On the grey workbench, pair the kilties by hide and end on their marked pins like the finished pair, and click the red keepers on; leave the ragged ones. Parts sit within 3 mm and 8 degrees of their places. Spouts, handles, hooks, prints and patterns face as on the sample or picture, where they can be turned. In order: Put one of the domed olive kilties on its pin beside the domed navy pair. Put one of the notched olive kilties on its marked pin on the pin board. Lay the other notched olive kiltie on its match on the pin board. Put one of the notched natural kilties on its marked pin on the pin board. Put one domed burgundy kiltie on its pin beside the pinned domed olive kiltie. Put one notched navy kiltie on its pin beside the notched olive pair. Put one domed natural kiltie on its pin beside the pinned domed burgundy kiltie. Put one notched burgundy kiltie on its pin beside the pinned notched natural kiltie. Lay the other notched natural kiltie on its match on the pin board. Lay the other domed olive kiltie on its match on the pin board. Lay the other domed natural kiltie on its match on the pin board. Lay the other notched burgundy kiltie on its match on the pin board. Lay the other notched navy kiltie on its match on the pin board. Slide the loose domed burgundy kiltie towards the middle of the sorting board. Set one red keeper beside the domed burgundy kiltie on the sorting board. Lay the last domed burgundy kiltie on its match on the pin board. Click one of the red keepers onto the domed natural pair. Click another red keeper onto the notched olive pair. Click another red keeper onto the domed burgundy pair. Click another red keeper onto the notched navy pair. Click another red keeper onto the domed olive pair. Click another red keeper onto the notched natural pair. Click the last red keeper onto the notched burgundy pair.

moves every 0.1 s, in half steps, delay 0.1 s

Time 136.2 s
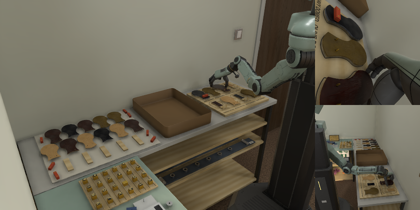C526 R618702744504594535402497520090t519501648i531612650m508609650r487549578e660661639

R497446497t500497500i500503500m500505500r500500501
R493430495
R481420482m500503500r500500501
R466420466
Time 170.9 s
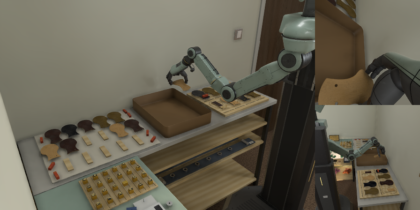C526 R539672694515592536402509518084t520505649i531607650m508607650r487549579e611658618

B434500501
B435500501
B436500502
B437500502
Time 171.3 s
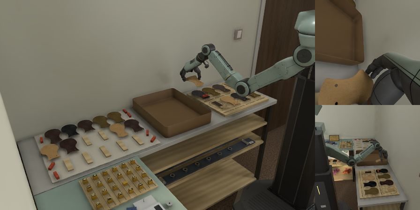C526 R563672709514592536402509517084t520505649i531607650m508607650r487549579e635658633

B439500501
B440500501
B442500501
B445500501
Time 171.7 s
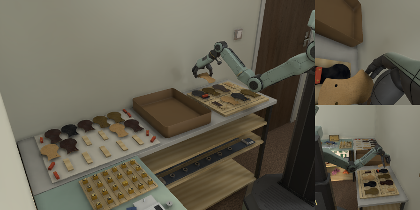C526 R586672724514592536402509517084t520505649i531607650m508607650r487549579e658658648

B447500501
B449500501
B452500501
B455500501
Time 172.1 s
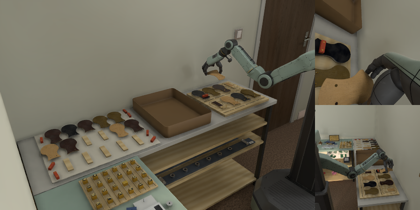C526 R606672737514592536402509517084t520505649i531607650m508607650r487549579e678658661

B458500500
B462500500
B466500501
B469500501
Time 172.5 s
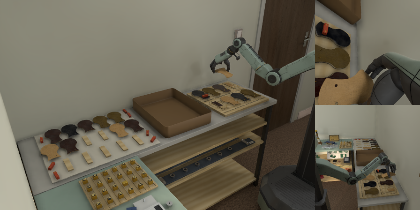C526 R620672746514592536402509516084t520505649i531607650m508607650r487549579e694658672

B473500500
B477500500
B481500500
B485500500
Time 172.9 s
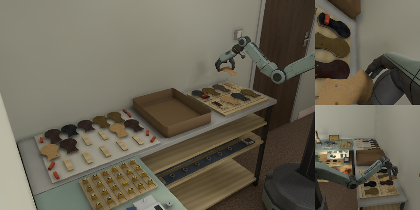C526 R631672753514592536402509516084t520505649i531607650m508607650r487549579e704658678

B490500500
B494500500
hold
hold
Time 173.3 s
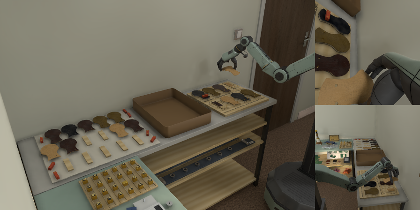C526 R636672756514592536402509516084t520505649i531607650m508607650r487549579e708658681

R503502500
R514516504496502501500
R525534507491504502500
R523558509487506503500
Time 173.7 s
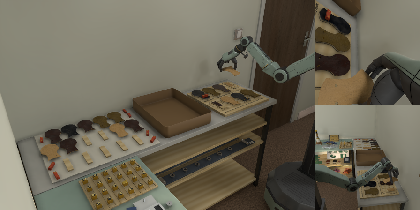C526 R637673757514593535402509517084t520505649i531607650m508607650r487549579e709659681

R516576510485506505500
R507582505488506505500
R504578502491504502500
R503558500496502501500
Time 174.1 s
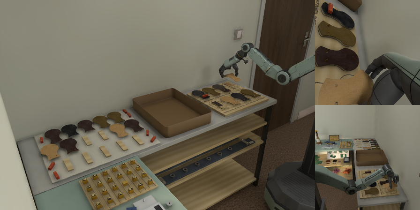C526 R640687758513596526402508520084t520505649i531607650m508607650r487549579e714662681

R500540500
R500518500
hold
hold
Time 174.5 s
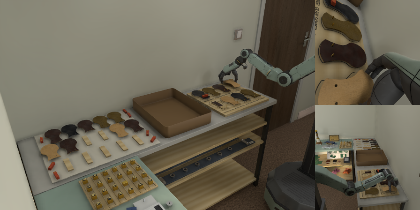C526 R641699758513597523403508521084t520505649i531607650m508607650r487549579e716664680

hold
R499502498
R500506497
R502508499
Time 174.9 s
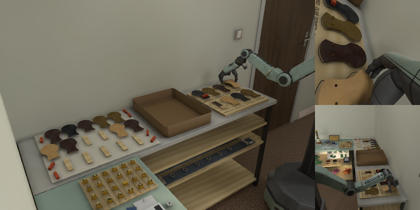C526 R641699758513597523403508521084t520505649i531607650m508607650r487549579e716664679

R500510500
R500512500
R502512499
hold
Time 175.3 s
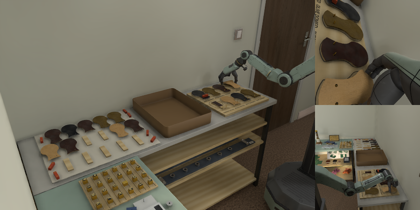C526 R641701758513597523403508521083t520505649i531607650m508607650r487549579e716665679

R502506499
R500506500
hold
hold
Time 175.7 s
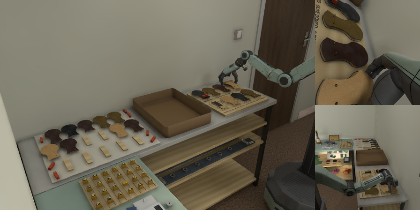C526 R641701758512597523402507521083t520505649i530607650m508607650r487549579e717665679

R500510500505500503500t500501500i500499500
R502512499514500507500t500499500i500501500
R502514499517500507500m500501500
R499514498514500507500t500499500i500503500m500502500
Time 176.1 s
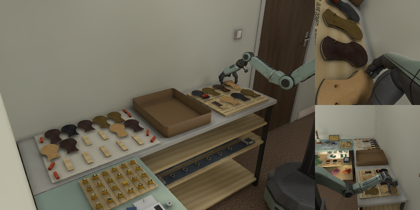C526 R641702758507595529402501521084t519504649i530606650m508607650r487549579e719668676

R500510500508500503500t500499500i500503500m500502500
R498502501t500497500i500505500m500504500
R498488501t500495500i501507500m500506500
R500470500t500498500i501503500m500502500
